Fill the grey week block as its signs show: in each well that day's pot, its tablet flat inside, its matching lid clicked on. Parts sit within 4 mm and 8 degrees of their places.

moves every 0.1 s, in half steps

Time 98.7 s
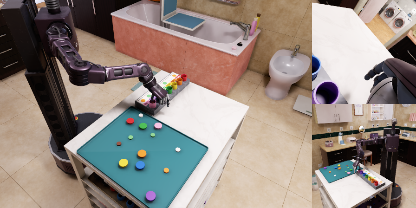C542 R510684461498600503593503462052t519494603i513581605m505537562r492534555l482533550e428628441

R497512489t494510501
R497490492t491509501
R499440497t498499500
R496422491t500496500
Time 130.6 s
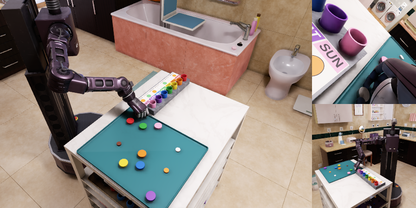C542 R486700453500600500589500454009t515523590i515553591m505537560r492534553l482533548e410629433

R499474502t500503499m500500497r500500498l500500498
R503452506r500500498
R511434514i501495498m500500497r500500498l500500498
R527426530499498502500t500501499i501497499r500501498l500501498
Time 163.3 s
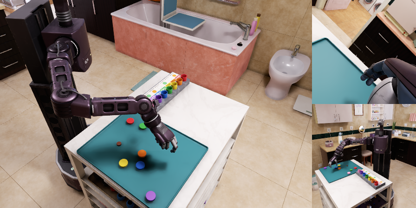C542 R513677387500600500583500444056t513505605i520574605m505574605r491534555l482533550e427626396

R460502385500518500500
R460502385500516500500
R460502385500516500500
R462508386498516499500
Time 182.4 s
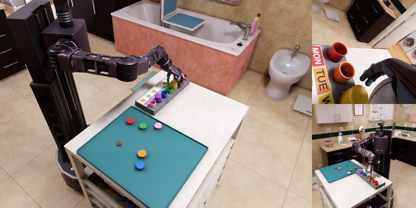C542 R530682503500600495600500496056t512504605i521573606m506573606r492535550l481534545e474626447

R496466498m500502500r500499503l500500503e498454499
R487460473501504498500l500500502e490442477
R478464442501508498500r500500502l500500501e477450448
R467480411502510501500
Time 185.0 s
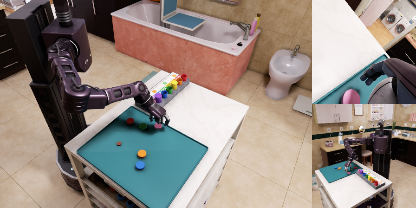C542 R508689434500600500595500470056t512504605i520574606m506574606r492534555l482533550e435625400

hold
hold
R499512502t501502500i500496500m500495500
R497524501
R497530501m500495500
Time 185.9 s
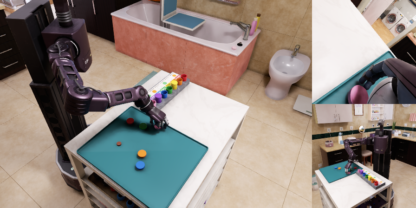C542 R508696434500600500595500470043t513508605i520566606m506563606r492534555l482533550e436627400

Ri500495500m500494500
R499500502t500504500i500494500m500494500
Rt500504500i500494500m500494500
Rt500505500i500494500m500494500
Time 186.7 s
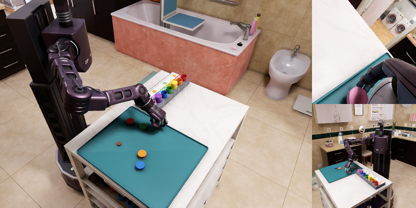C542 R508691434500600500596500471032t513510604i520555606m506555605r492534555l482533550e435626400

R494420520500488500500t501514499l500500498
R490416546500484500500i499496499r500500497l501500498
R482426574500480500500m499493498l501500498e512462508
R478452599500478500500i499495499r500500498l501500498e531474518
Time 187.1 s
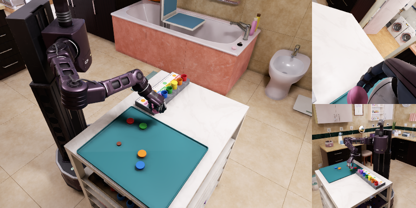C542 R505676444501600500598499482031t513512605i520556605m505555606r492534552l483533547e435620400

R474478611500480500500t501513498m499492497r500500498l500500498e544484525
R475502604499482502500t501514498i499494498r500500498l500500498
R481514585499484502500t501516498i499493498m500491497r500500498l500500498
R489522553500488500500m500492497r500500498
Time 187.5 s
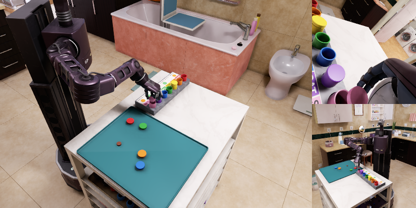C542 R501677462500600499600500494030t513512605i520556605m505555605r492534550l482533545e444619405

R493526526r500500498l500501498
R495520509r500501498
hold
hold
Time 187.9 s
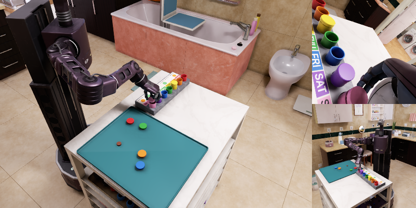C542 R501680464500600500600500496030t513512605i520556605m505555605r492534548l482534543e446621406

hold
R504498500498500499500t500515498r499501499l500501500
R507500499496500495500
R506508501
R501518503
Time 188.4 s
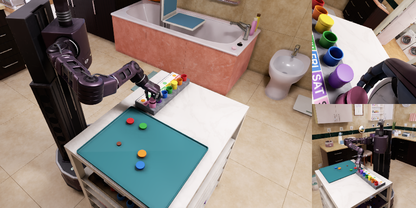C542 R502681464502600498600498496030t513512605i520556605m505555605r491535547l482535543e446621407

R500516500
R499508497
hold
hold
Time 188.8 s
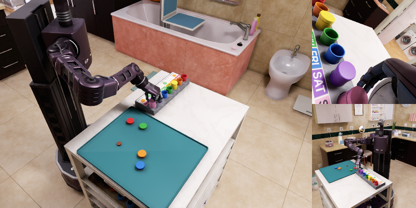C542 R502683463502600498600498496030t513512605i520555605m505555605r491535547l482535543e446622407

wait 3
R499498502t500508499i500497499m500496498
Rt499500500i500499500m500499500
Rt500498500i500502500m500502500
R499498502t500496500i500504500m500504500
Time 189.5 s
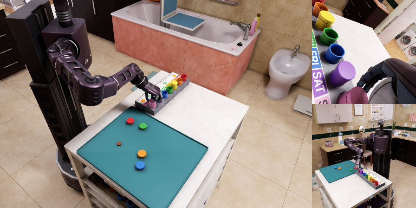C542 R502682463502600498600498496033t513510605i520556605m505556606r491535547l482535543e446622407

Rt500491500i500515500m500516500r500500501l500500501
R499496502t500490500i500517500m500518500r500498503l500499503
R499482502t500497500i500512500m500513500r500499505l500499502
R496468498t500502500r500499503l501499504
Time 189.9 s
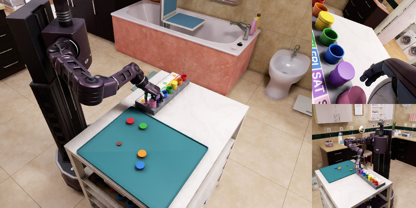C542 R502681463502600498600498496059t513501605i520573605m506573606r491534550l482534545e446622407

R488462476500502500500r500500502l500500503
R476468450502504501500r500500502
R466480422502506501500
R459494405501506503500r500500502l500500501
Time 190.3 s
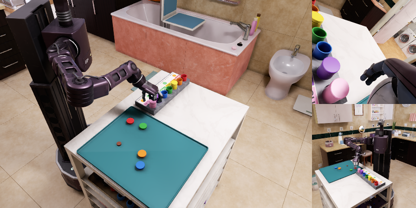C542 R498675454502600499600498493056t513504605i520573605m506574606r491534553l481534548e436620401

R457512399501506503500r500500502
R460530407501506503500
R469550430502506501500l501500501
R480560456502506501500r500500501
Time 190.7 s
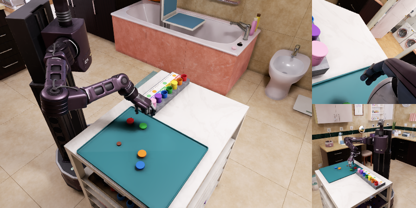C542 R491680436501600500599499489056t513505605i520573605m506574606r491534555l482534549e418623394

R490556479
R497542494499502502500l500499500
R500522500
Rl500499500
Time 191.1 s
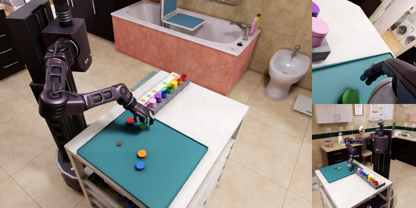C542 R490689433500600500599500488056t513505605i520573605m506574606r491534556l482533550e417626393

hold
hold
R499512502t500503500i500496500m500495500
R501524503e507500499
R499530502t500503500i500495500m500495500
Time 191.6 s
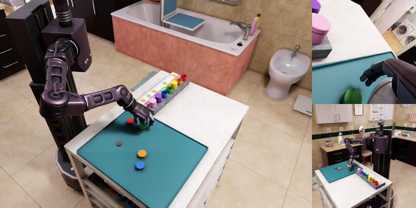C542 R490692433500600500599500488051t513506605i520571605m506571606r491534556l482533550e418626393

R501526503t500503500i500495500m500495500
R499518502t499503500i500495500m500494500
R499510502t499503500i500495500m500494500
R499504502t500504500i500495500m500494500
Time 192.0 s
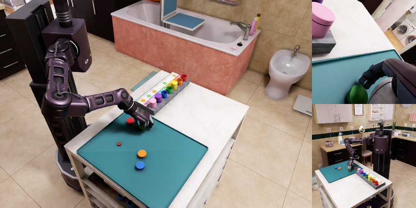C542 R490695433500600500599500488042t512510605i520565605m505564606r491534556l482533550e419627394

Ri500495500m500494500
Rt500504500i500494500m500494500
Rt500505500i500494500m500494500
Rt500500499i500494500m500499500
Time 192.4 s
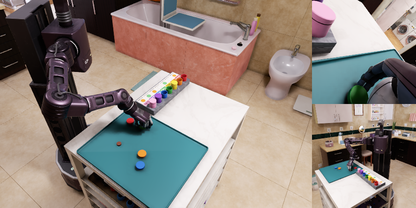C542 R490696433500600500599500488033t513513605i520558606m506558606r491534556l482533550e419627394

R499496502t500503500i500499500m500498499
R499484502t500509499i499498499m500496498r500500499
R500464504t501515498i499496499m500494498r500500497l501500498
R505440512t501516497i499493498m499492497
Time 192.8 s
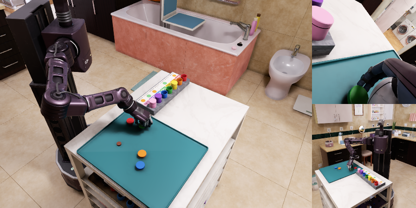C542 R490693433500600500599500487031t512513605i520557606m506557606r491534555l482533549e419626394

R512424524500498500500
R526422550500496500500t501515497i499492498m500491497r500500498l501500498
R540432575500496500500r500500498
R551452594500496500500r500500498l500500498e599466540
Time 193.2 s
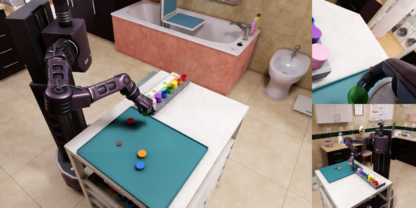C542 R494679442500600500599500489030t513514604i520557605m506557605r492533552l483533547e425622396

R558472602500496500500
R560486605t501516497r500500498l500500498
R559494607500496500500
R557498608
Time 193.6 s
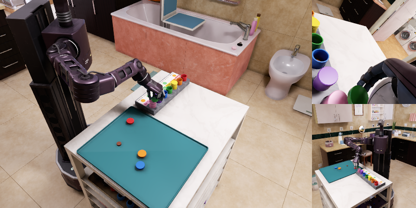C542 R506675462500600500600500492030t513514604i520557605m506557605r492533550l482533545e446617407

R559500609500496500500r500501498l500501499
R559500607501496498500
R557500604501496498500
R549506593501496498500
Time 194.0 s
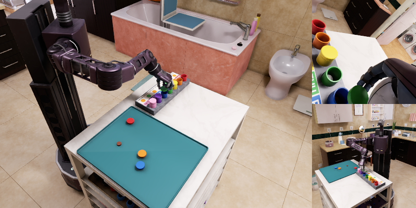C542 R517675482499600500600501494030t512514604i520557605m506557605r492534548l482534544e463617424

R539514577
R524524549
R510526523499498497500
R502518505
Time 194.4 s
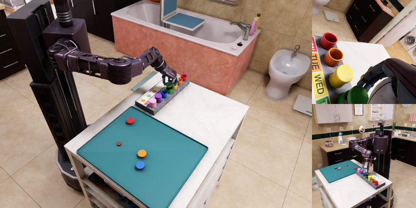C542 R523679493500600500600500495030t512514604i520557605m506557605r492534548l482534544e469620434

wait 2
R497498501500500500500
hold
R499498502
R501500503498500499500
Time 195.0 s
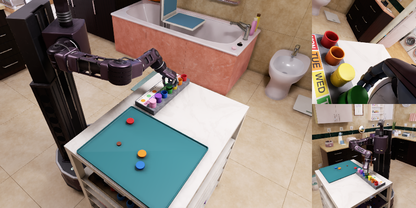C542 R523680493500600500600500496030t512514604i520557605m506557605r492534548l482534544e469621434

R504504502
R501514503
R500516500
R500512500
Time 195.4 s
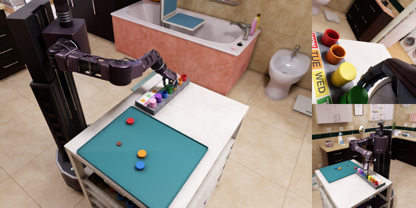C542 R523682493500600499600500496030t512514604i520557605m506557605r492534548l482534544e469622435

R502504501
hold
hold
hold
R499498502t502512498i499494498m499494498r500501499l500501499
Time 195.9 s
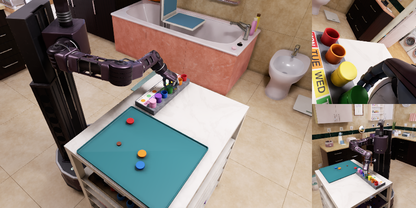C542 R524683493500600499600500496030t512514604i520557605m506557605r492534548l482534544e469622435

Rt501504500i500498500m500498500r500501500l500501500
Rt500499500i500501500m500501500r500499500l500500501
Rt499497500i500503500m501503500r500499500l500499501
Rt500496500i500505500m500505500l500499500
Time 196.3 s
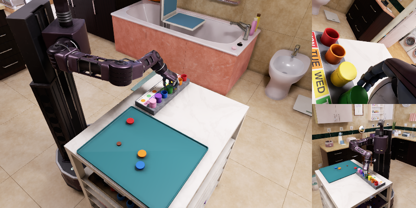C542 R524683493500600499600500496035t513511605i520559605m506559606r492534548l482534544e469622435

R499494502t500487499i500517499m500517499r500500503l501499502
R496480503t500491500i500514500m500514500l501499503e501482503
R496466498t500497500r500500506
R488462476498502499500t500502500
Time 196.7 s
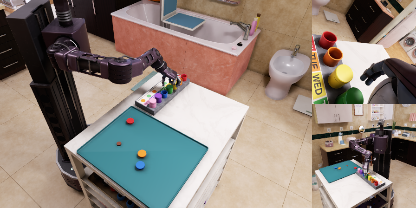C542 R524679492501600499600499496058t512503605i520574605m506574606r492534553l482533547e469620435

R478468446500506500500m499501500l500500501
R467480416500508500500r500500502l500500501
R463490398500508500500l500500501
R459498391500506500500l500500501
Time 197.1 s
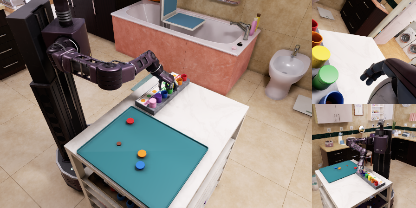C542 R518675475501600499600499491057t513504604i520574605m505574606r492534555l482533548e461617422

R458498390500508500500l500500501
R458498390500508500500l500500502
R460498389500508500500
R460500389499508502500
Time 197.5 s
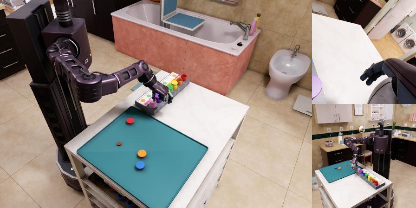C542 R510675453501600500599499486057t513504604i520574605m505574606r492534555l482533550e445618406

R460500389499508502500
R459498391500508500500
R460498389500508500500
R460498389500508500500
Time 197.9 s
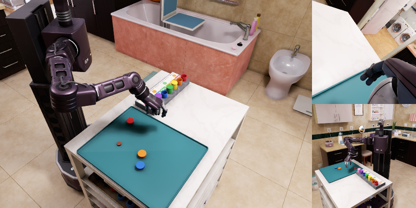C542 R503675431501600500598499481057t513504604i520574605m505574606r492534555l482533550e427620396

R460500389499508502500
R460500389499508502500
R460502389500508500500
R461514392500508500500
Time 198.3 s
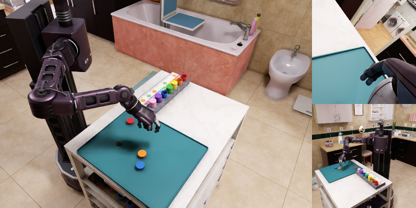C542 R495675409501600500597500476057t513504604i520574605m505574606r492534555l482533550e411623392

R462530399498508499500
R471548422497508501500
R481560450500508500500
R492556476
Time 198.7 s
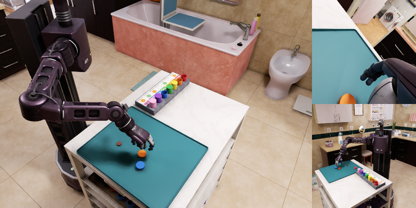C542 R490685394500600500596500471057t513504604i520574605m505574606r492534555l482533550e403625391

R497540492
R500522500
hold
hold
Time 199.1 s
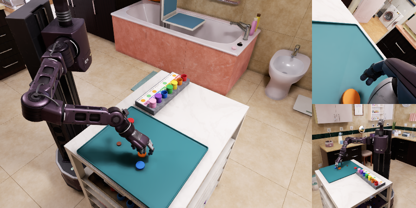C542 R490689394500600500596500470057t513504604i520574605m505574606r492534555l482533550e404626391

hold
R501510503t500505500i500495500m500495500
R501524503
R501530503t500505500i500495500m500495500
R501526503t500505500i500495500m500495500
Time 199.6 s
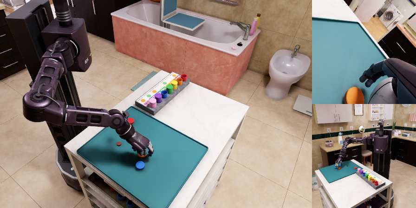C542 R490693394500600500596500470047t513509604i520569605m505570606r492534555l482533550e405627391

R499518502t500505500i500495500m500495500
R499510502t500504500i500495500m500494500
R499504502t500504500i500494500m500494500
Rt500504500i500494500m500494500
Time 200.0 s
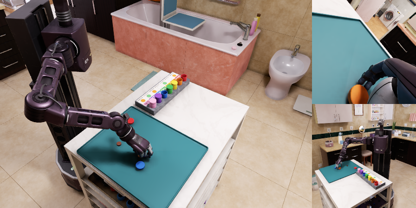C542 R490696394500600500596500470036t513514604i520563605m505563606r492534555l482533550e406627392

Rt500504500i500494500m500494500
Rt500499500i500497500m500494500
Rt500505499i499498499m500498498
R499496502t501511498i499496499m500497498r500500498l500501498
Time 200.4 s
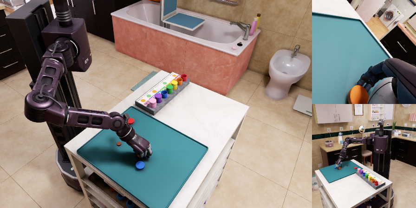C542 R490696394500600500596500470032t513513605i520559605m505558606r492534555l482533550e406627392

R499482502t501517497i499495499m500496498l501500498
R500464504t501515497m500494498r500500497l501500498
R504440513499498502500i499492498m500493498l501500498
R509422527499496502500r500500498
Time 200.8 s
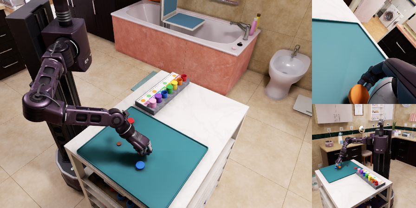C542 R491690394500600500596500471030t513517604i520559606m505559605r492534553l483533547e404626391

R522420554500494500500r500500498l500500498
R532432577500494500500
R541452600500494500500r500500498l500500498
R545470609500494500500
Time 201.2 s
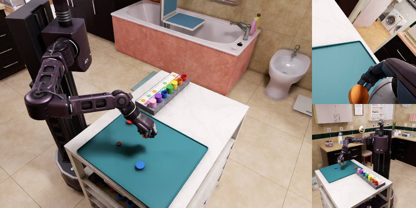C542 R496676408500600500597500474030t513516604i520559605m505559605r492533550l482533545e409624392

R547488614500494500500r500500498l500501498e581486517
R547496614500494500500e587488520
R547500614500492500500e593486530
R545500613500492500500r499501499l500501499
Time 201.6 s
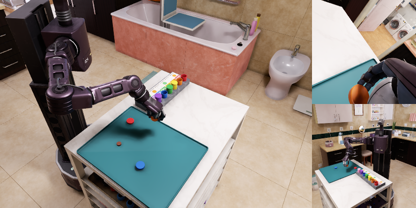C542 R505675430500600500598500479030t513516604i520559605m505559605r492533549l482534544e427622396

R545500613500492500500
R546498616500494500500
R547500614500494500500
R547498614501494498500r500501499
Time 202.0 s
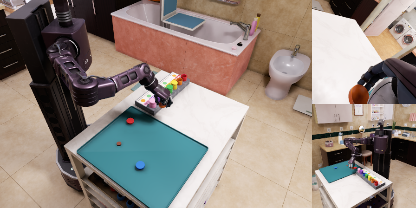C542 R514675452500600500599500483030t513516604i520559605m505559605r491534548l482535543e445621406

R545500613501494498500
R544500615500492500500
R544498615500492500500
R544498615500494500500
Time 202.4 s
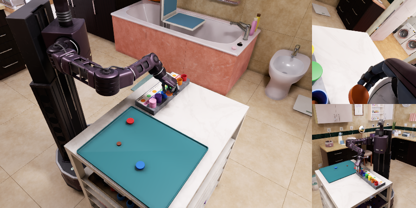C542 R523675474499600500599501488030t513516604i520559605m505559605r492535547l482535543e461621421

R545498613501494498500
R545500613501494498500
R544500615501492498500
R542500611
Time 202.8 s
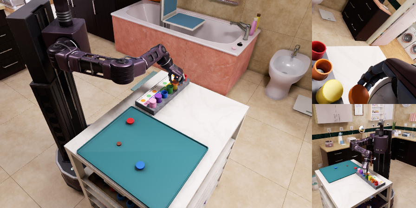C542 R532675496499600500600501492030t513516604i520559605m505559605r492535547l482535543e472622440

R537504598501494498500
R531512579499494497500
R519522550
R508528524
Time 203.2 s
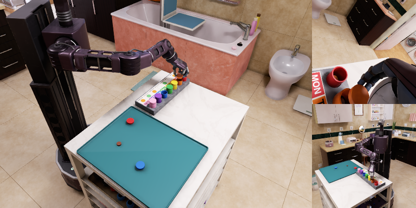C542 R538678512500600500600500496030t513516604i520559605m505559605r492535547l482535543e476624457

R502520505500500500500
hold
hold
hold
hold
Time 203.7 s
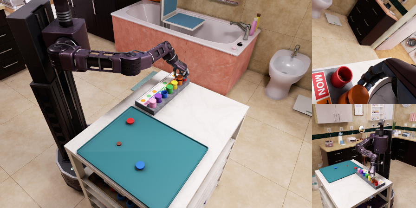C542 R538680513500600500600500496030t513516604i520559605m505559605r492535547l482535543e476626458

hold
R497498501
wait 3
R497502501
R497506501498500499500
R497512501
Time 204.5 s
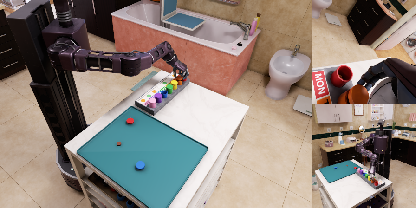C542 R538681512500600499600500496030t513516604i520559605m505559605r492535547l482535543e476626457

R498514504
R499510502
R502504501
hold
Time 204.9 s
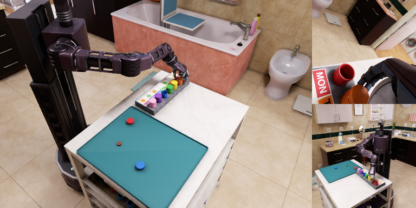C542 R538683512500600499600500496030t513516604i520559605m505559605r492535547l482535543e476627458

hold
hold
Rt500507499i500497499m500497499
R497498501t500501500i500500501m500499500
Rt500498500i500502500m500502500
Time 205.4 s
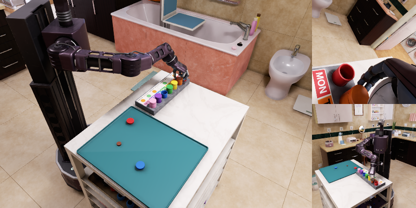C542 R538683512500600499600500496032t513515604i520560606m505559605r492535547l482535543e476627458

Rt500496500i500504500m500504500
R499498502t500490500i500512500m500513500r500500501l500500501
R499496502t500489500i500514500m500514500r500499505l501498502
R499482502t500494500i500510500m500509500r500499504l500498504
